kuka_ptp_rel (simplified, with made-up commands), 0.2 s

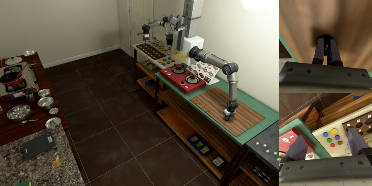R joints 69 124 -63 132 104 -88 28, 199 -530 1138, 0 0 -100, -29 -96 0, 94. L joints -11 101 -73 78 -14 24 3, 91 761 815, -1 0 -100, -98 22 1, 11. Torso joints 374. Base. Camera 1467 1417 2165, -40 -67 -63, -85 52 -1

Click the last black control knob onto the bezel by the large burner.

L: PTP_REL {A1 1.15, A2 2.39, A3 -1.47, A4 2.38, A5 1.07, A6 -0.09, A7 -1.64}
L: GRIP(0.3)
